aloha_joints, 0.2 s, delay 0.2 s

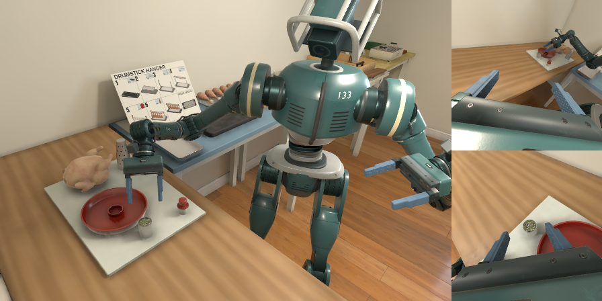R joints -11 47 32 110 -105 76 -30, 432 -441 119, 63 32 -70, 45 -89 0, 74. L joints 11 39 14 134 -82 78 -25, 370 164 274, 35 -88 -33, -93 -37 -1, 110. Torso joints 435. Base. Camera 998 -54 693, -82 -22 -52, -28 96 4
[0.187, 0.675, 0.237, 2.343, -1.430, 1.358, -0.443, 1.00, -0.195, 0.819, 0.563, 1.918, -1.828, 1.335, -0.521, 0.67, 0.435, 0.000, 0.000, 0.000]

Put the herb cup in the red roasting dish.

[0.187, 0.674, 0.237, 2.342, -1.429, 1.358, -0.443, 1.00, -0.164, 0.813, 0.507, 1.877, -1.843, 1.298, -0.544, 0.67, 0.435, 0.000, 0.000, 0.000]
